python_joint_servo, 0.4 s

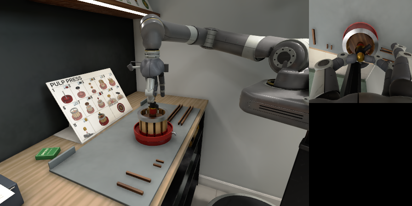R joints 14 81 97 109 -118 115 108, 439 338 187, 1 0 -100, 63 -77 0, 16, tips 0 -20 155, 30 95 176, 0 18 157, -30 95 176. Torso joints 797. Base. Camera -89 778 429, 71 -61 -35, -65 -76 -2
arm.servo_j([0.247, 1.414, 1.699, 1.902, -2.053, 2.008, 1.891])
arm.gripper.move(0.016)
arm.move_thumb(0.000, -0.020, 0.155)
arm.move_index(0.030, 0.095, 0.176)
arm.move_middle(0.000, 0.018, 0.157)
arm.move_ring(-0.030, 0.095, 0.176)
torso.move(0.797)
base.move(0.000, 0.000, 0.000)

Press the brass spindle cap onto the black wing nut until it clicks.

arm.servo_j([0.246, 1.400, 1.702, 1.892, -2.036, 2.012, 1.881])
arm.gripper.move(0.001)
arm.move_thumb(0.000, -0.009, 0.151)
arm.move_index(0.030, 0.095, 0.177)
arm.move_middle(0.000, -0.004, 0.147)
